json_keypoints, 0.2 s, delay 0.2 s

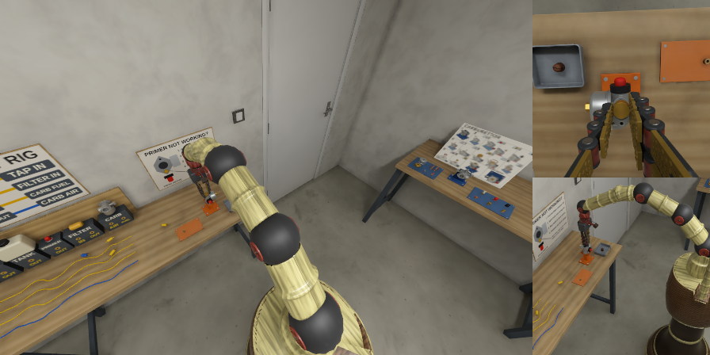R 788 14 1036, 0 0 -100, -1 100 0, 20. Base. Camera 48 144 1841, 56 -42 -71, -59 -81 0
{"arm": {"points": [788.0, 14.4, 1156.2, 788.1, -5.5, 1036.2, 787.6, 34.5, 1036.2]}, "base": [0.0, 0.0, 0.000]}

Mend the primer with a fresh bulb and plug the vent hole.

{"arm": {"points": [789.1, 12.9, 1149.8, 789.2, -4.0, 1029.8, 788.8, 30.2, 1029.9]}, "base": [0.1, 0.0, 0.000]}
